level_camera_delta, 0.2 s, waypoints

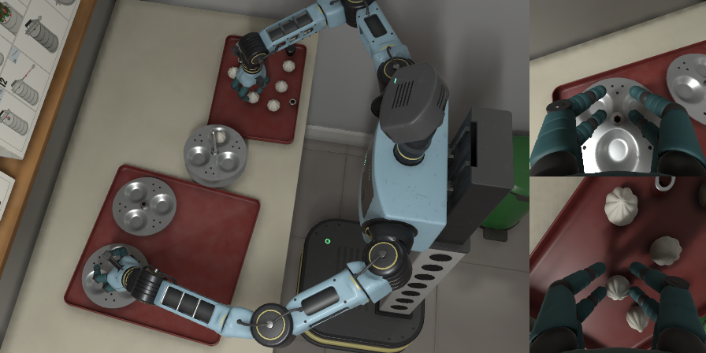R -3 1615 1077, -5 100 7, 80 0 60, 29, tips 19 -22 131, 19 23 131, -19 24 131, -19 -23 131. L -356 1572 507, -59 67 44, 60 0 80, 28, tips 19 22 131, 19 -22 131, -19 -23 131, -19 23 131. Base. Camera 2390, 2 90 44, 100 -3 0

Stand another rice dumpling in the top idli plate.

R501505501500501501485t500508500i500492500m500501500r500499500 L500500500t500500499i500500499m500500501r500500500 B501500500
